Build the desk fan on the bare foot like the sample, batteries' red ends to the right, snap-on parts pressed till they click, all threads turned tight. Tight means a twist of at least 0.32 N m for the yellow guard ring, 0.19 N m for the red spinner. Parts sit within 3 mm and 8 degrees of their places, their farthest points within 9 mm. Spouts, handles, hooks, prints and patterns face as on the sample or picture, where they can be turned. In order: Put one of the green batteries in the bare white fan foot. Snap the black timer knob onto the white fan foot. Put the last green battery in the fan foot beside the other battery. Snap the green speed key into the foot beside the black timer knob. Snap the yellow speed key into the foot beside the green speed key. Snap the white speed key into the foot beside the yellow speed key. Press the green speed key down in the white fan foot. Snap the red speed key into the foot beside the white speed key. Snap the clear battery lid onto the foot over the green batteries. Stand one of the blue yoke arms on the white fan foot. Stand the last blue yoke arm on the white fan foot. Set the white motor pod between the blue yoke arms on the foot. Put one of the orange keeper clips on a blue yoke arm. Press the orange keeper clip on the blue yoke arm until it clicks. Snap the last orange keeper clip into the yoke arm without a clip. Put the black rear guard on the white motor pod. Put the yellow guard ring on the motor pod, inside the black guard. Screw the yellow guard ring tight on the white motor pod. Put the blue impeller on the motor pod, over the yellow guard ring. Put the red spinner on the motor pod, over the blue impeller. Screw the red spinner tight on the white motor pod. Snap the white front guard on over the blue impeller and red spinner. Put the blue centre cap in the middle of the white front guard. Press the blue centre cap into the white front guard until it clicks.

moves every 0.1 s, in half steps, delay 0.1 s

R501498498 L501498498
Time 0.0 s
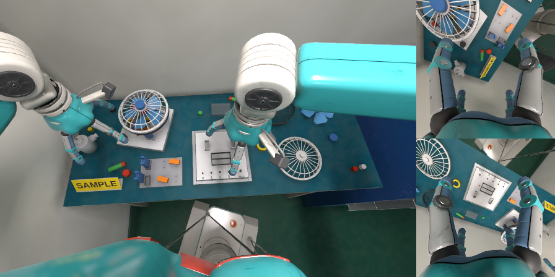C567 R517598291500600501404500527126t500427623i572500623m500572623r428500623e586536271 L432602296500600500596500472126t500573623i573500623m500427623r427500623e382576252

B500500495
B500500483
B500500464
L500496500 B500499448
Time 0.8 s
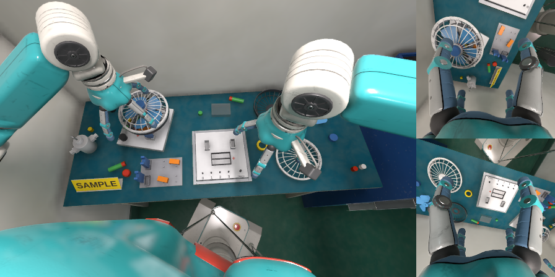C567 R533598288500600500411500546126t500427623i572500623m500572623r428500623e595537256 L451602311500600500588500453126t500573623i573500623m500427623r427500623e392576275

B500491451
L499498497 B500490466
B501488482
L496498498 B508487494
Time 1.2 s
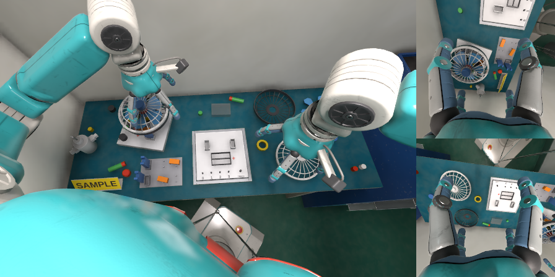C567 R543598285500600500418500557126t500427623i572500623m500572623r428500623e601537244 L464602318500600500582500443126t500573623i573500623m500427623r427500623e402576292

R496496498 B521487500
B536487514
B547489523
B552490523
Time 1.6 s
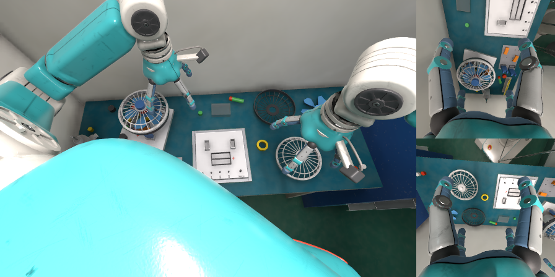C567 R553598292501600501420500561126t500427623i572500623m500572623r428500623e608536246 L475602328500600500579500439126t500573623i573500623m500427623r427500623e411576303

L498498499 B550491523
B540492523
R495496493 B526492524
B512492526
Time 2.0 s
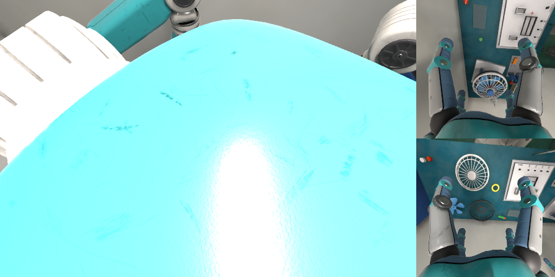C567 R564598307500600500420500561126t500427623i572500623m500572623r428500623e619536261 L487602343500600499579500439126t500573623i573500623m500427623r427500623e423576319

L492496494 B504492527
B502494524
B501495532
B501495544
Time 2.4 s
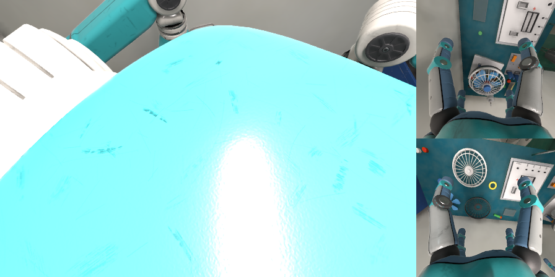C567 R559598310501600501416500554126t500427623i572500623m500572623r428500623e619537269 L479602340500600500584500445126t500573623i573500623m500427623r427500623e419576314

R497498501 L498498499 B502496553
B502498561
B501499569
B502501574
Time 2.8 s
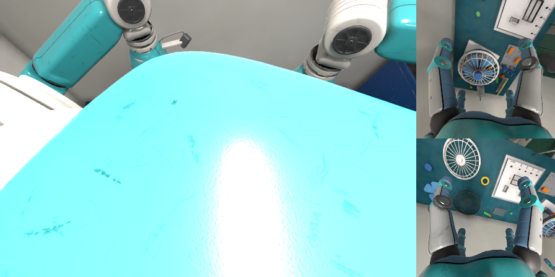C567 R547598314500600500408500540126t500427623i572500623m500572623r428500623e613537282 L463602330500600500591500459126t500573623i573500623m500427623r427500623e409576296

R498498499 L498498499 B502502577
L498498499 B502504579
B502507580
B502509578
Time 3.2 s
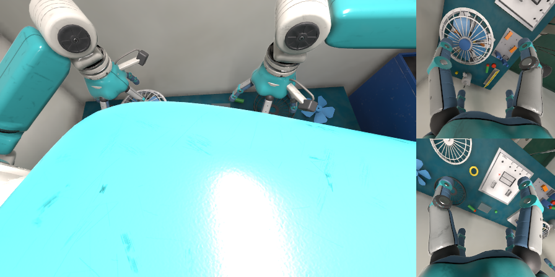C567 R531598316500600500402500522126t500427623i572500623m500572623r428500623e601537299 L446602316500600500597500478126t500573623i573500623m500427623r427500623e399576269

B502511571
R500498500 B501513565
B501515555
B500517544
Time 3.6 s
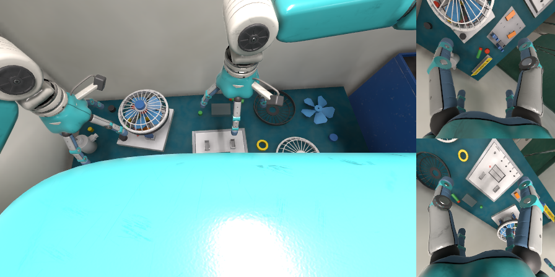C567 R512598315500600501400500497126t500427623i572500623m500572623r428500623e585537315 L429602294500600500600500502126t500573623i573500623m500427623r427500623e395576240

L501498503 B499518534
L501498503 B498520525
B498521518
hold
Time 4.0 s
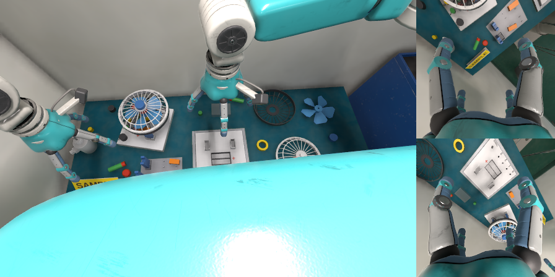C567 R505598314500600500401500489126t500427623i572500623m500572623r428500623e577537321 L424602287500600500599500511126t500573623i573500623m500427623r427500623e395576227

hold
L501498498
hold
hold
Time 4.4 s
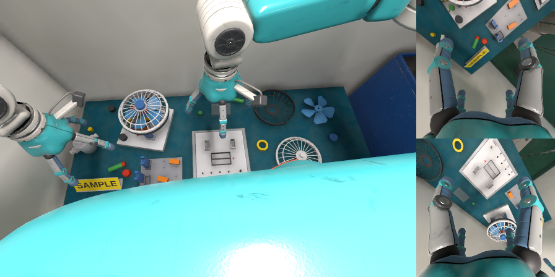C567 R504598313500600501401500488126t500427623i572500623m500572623r428500623e576537321 L424602285500600500599500512126t500573623i573500623m500427623r427500623e395576225

hold
L501496498
hold
hold
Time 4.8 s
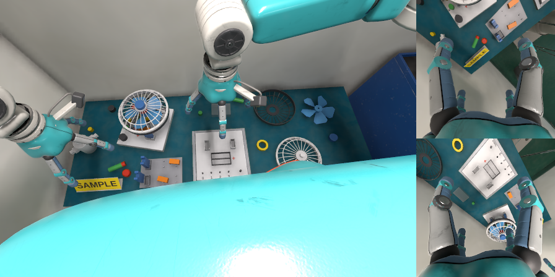C567 R504598313500600501401500487126t500427623i572500623m500572623r428500623e575537321 L424602285500600500599500512126t500573623i573500623m500427623r427500623e395576224

R506504505500502500500t500502500i498500500m500498500r502500500 L497500505t500497500i497500500m500503500r503500500e495492504 B500500500
R515510514500506500500t500511500i489500500m500489500r511500500 L493502514t500489500i489500500m500511500r511500500e489484508
R523518521500526500500t500512500i488500500m500488500r512500500 L484506528500504500500t500488500i488500500m500512500r512500500e479466514
R530524529500548500500t500510499i490500499m500490499r510500499 L477512545500512500500t500490500i489500500m500511500r511500500e472452524
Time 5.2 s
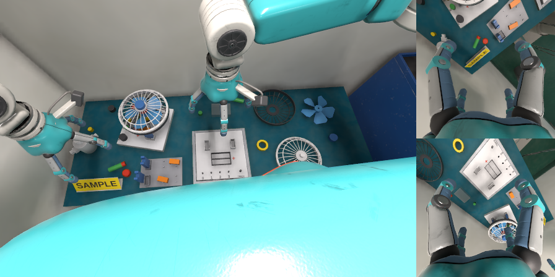C567 R505599314500600500401500489123t500431624i568500624m500568624r432500624e577537321 L423602286500600499599500512123t500568624i568500624m500432624r432500624e394574224

R529524531500568500500t500507499i490500499m500490499r510500499 L467518564500526500500t500493500i489500500m500511500r511500500e469440538
R527522527500582500500t500506500i489500500m500489500r511500500 L461520572502540501500t500495500i489500500m500511500r511500500e476440548
R524518523500590500500t500505500i488500500m500488500r512500500 L457520575503550499500t500495500i489500500m500511500r511500500e488462550
R523516521500590500500t500506500i488500500m500488500r512500500 L461520572503556499500t500494500i489500500m500511500r511500500
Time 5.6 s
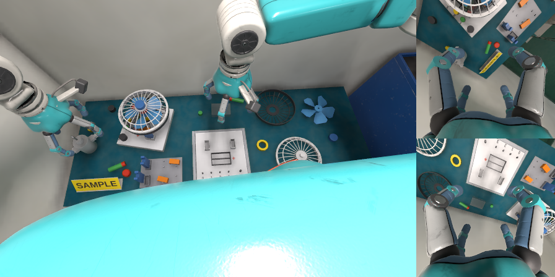C567 R512605321500600500410500543094t500444623i552500623m500552623r448500623e583541322 L415607301500600499599500489094t500556624i552500624m500448623r448500624e389562233

R521516520500590500500t500507500i495500500m500495500r505500500 L460522574502560501500t500493500i496500500m500504500r504500500
R520514519500588500500t500508500i495500500m500495500r505500500 L460522574502558501500t500492500i495500500m500505500r505500500
R518514518500588500500t500509500 L460522574500552500500t500491500i496500500m500504500r504500500
R518514518500590500500t500501500i493500499m500493499r507500499 L461520572500542500500t500499500i493500499m500507499r507500499
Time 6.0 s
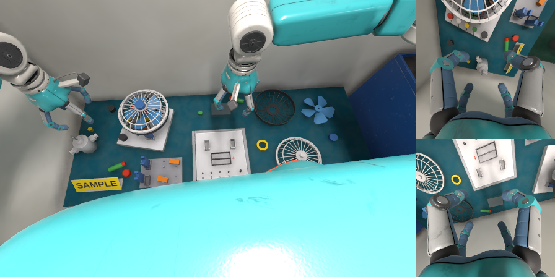C567 R517609326500600500455500590077t500453623i544500623m500544623r456500623e588546322 L407613317500600500586500449078t500547624i544500624m500456624r456500624e390561245

R518514518500590500500t500513498i476500495m500476495r524500495e517516497 L466518563502528501500t500486498i475500494m500525494r525500494
R520514519500590500500t500504500i495500500m500495500r505500500e517514497 L472514551502514501500t500496499i495500499m500505499r505500499
R520516517500590500500t500501500i506500501m500506501r494500501e515518497 L479508532502506501500t500499500i506500501m500494501r494500501
R520516519500590500500t500496501 L486504518
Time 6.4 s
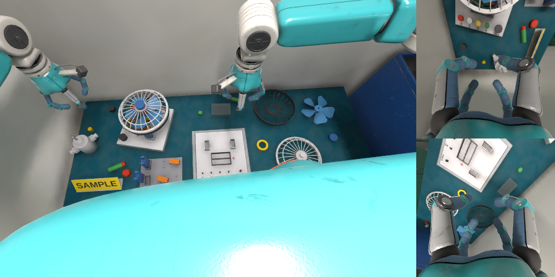C567 R521613330500600500521500598056t500462623i531500622m500531622r469500622e591549322 L400617330500600500576500435056t500538623i531500621m500469621r469500621e395562257

R522518523500588500500 Li508500501m500492501r492500501
R525520526498586499500 Lt500501500
R530524529501574498500
R531526532501558498500i501500500m500501500r499500500
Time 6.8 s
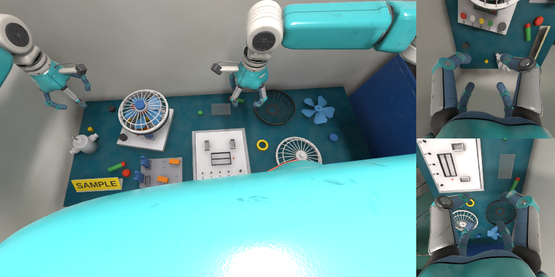C567 R526618336500600500575500566069t500458623i541500623m500541623r459500623e595555320 L399617332500600500575500434069t500541623i541500623m500459623r459500623e396562259

R526522524500532500500
R519514516 L499498497
R509504509
hold
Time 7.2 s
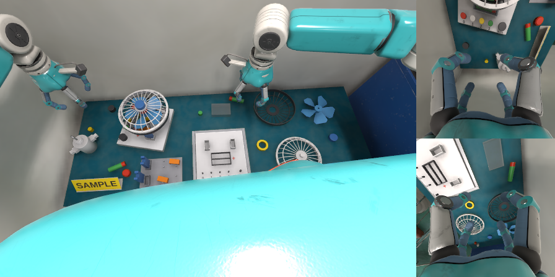C567 R531622341500600500587500549070t500458623i541500623m500541623r459500623e599558319 L399617332500600500575500434070t500541623i541500623m500459623r459500623e396562259

hold
R501498498
hold
hold
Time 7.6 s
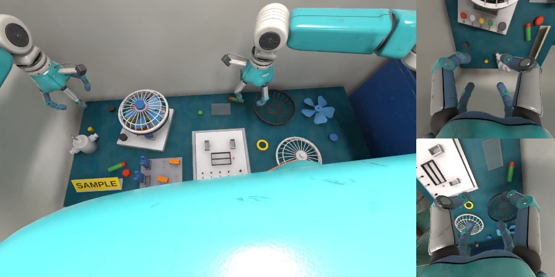C567 R531622341500600500587500549070t500458623i541500623m500541623r459500623e599558319 L399617332500600500575500434070t500541623i541500623m500459623r459500623e396562259

R499496497 L501496498
R500494496 L501494498
hold
hold
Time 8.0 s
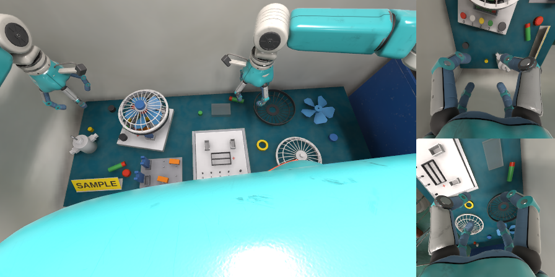C567 R531622341500600500587500549070t500458623i541500623m500541623r459500623e599558319 L399617332500600500575500434070t500541623i541500623m500459623r459500623e396562259

hold
hold
L501496498
R501496498e502498505 Le497504501
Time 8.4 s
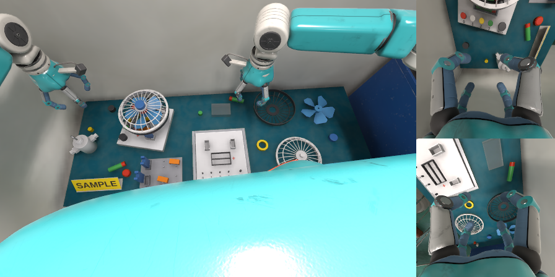C567 R531622341500600500587500549070t500458623i541500623m500541623r459500623e599558319 L399617332500600500575500434070t500541623i541500623m500459623r459500623e396561259

Re502502505
Re503508504 Le497512501
Re503510504 Le497512501
R501496498e504512505 Le496514500
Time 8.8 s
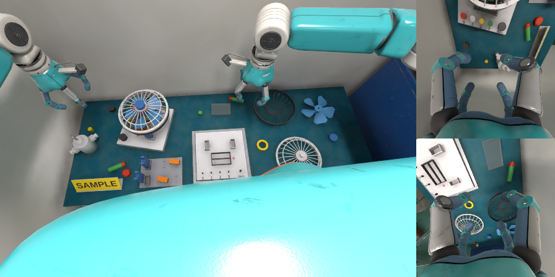C567 R531622341500600500587500549070t500458623i541500623m500541623r459500623e599558320 L399617332500600500575500434070t500541623i541500623m500459623r459500623e395563259

Re504514506 Le495516502
Re504516506 Le495518502
Re504516506 L501496498e495520502
Re504518506 Le495522502
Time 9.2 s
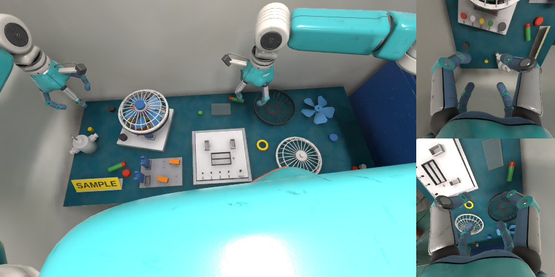C567 R531622341500600500587500549070t500458623i541500623m500541623r459500623e600561321 L399617332500600500575500434070t500541623i541500623m500459623r459500623e394566259

Re504520506 L501494498e495522502
Re502522505 Le495524504
Re502520505 Le495524504
Re502520505 Le495524504
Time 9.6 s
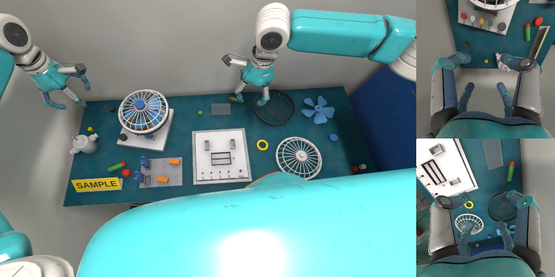C567 R531622341500600500587500549070t500458623i541500623m500541623r459500623e601565322 L399617332500600500575500434070t500541623i541500623m500459623r459500623e393571260

Re502520505 Le495522504
Re502520505 Le495524504
Re502520505 Le497524505
Re500520504 Le497524505
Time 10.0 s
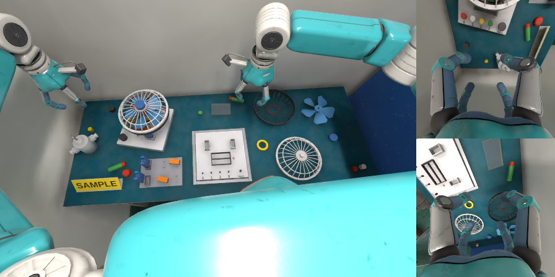C567 R531622341500600500587500549070t500458623i541500623m500541623r459500623e601570324 L399617332500600500575500434070t500541623i541500623m500459623r459500623e392576261

Re500520504 Le497522505
Re500520504 Le497522505
Re500518504 Le497522505
Re500518504 Le497522505
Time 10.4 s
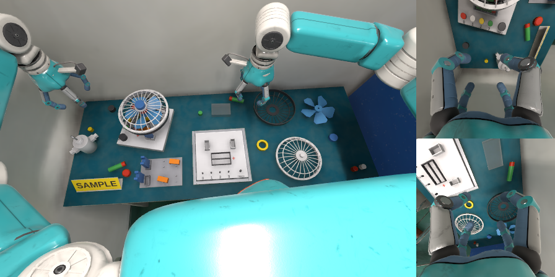C567 R531622341500600500587500549070t500458623i541500623m500541623r459500623e601574325 L399617332500600500575500434070t500541623i541500623m500459623r459500623e392581262

R500498500e498520504 L502498496e499524506
Re498518504 Le499520506
R501498498e498518504 Le499518506
Re498516504 Le499518506
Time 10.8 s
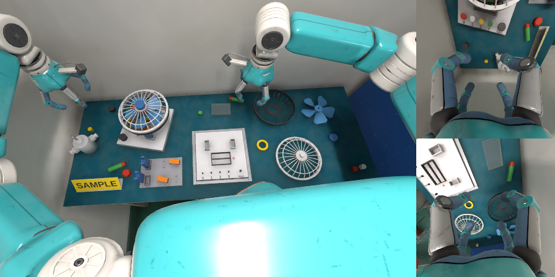C567 R531622341500600500587500549070t500458623i541500623m500541623r459500623e601578326 L399617332500600500575500434070t500541623i541500623m500459623r459500623e391586263

R501498498e498516504 Le499520506
Re498516504 Le498520508
hold
Re499510502 L499498497e500510504
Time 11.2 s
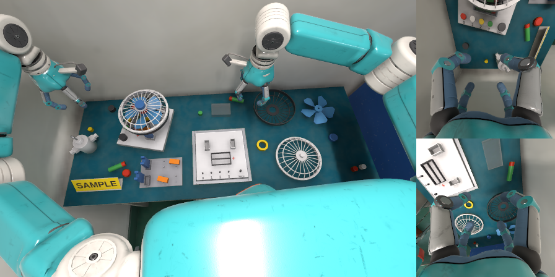C567 R531622341500600500587500549070t500458623i541500623m500541623r459500623e601581327 L399617332500600500575500434070t500541623i541500623m500459623r459500623e391590265

hold
R499502497
hold
hold
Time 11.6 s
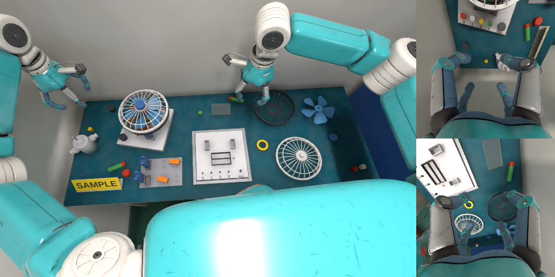C567 R531622341500600500587500549070t500458623i541500623m500541623r459500623e601582327 L399617332500600500575500434070t500541623i541500623m500459623r459500623e391591265

hold
R501490503t500502500i498500500m500498500r502500500
R498486513t500510500i490500500m500490500r510500500e497482501
R494502535503500499500t500512500i488500500m500488500r512500500e493476501
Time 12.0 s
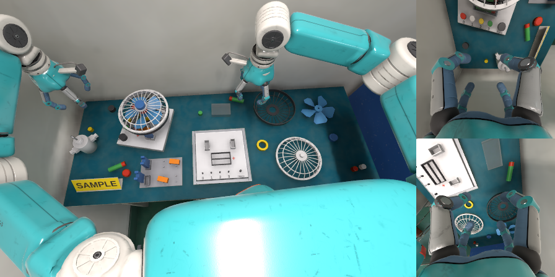C567 R531621342500600500587500549068t500459623i540500623m500540623r460500623e600582327 L399617332500600500575500434070t500541623i541500623m500459623r459500623e391591265

R488526554504500500500t500512500i488500500m500488500r512500500e479494501
R488552568509500500500t500505499i494500499m500494499r506500499e480518499
R491576567513500500500t500515494i479500492m500479492r521500492e480532499
R497602550516500499500t500503499i497500499m500497499r503500499e488558496
